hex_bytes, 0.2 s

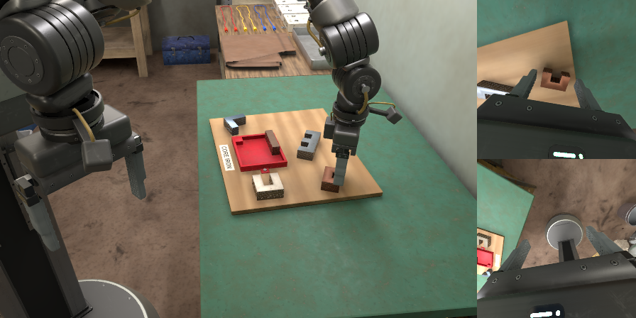R -175 347 373, 0 100 0, -68 0 -73, 110. L 217 538 712, 1 100 0, -29 0 -96, 74. Base. Camera 599, 0 58 81, 100 1 0

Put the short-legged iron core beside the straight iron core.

8008008008008008000007FD804882800800800538800800800
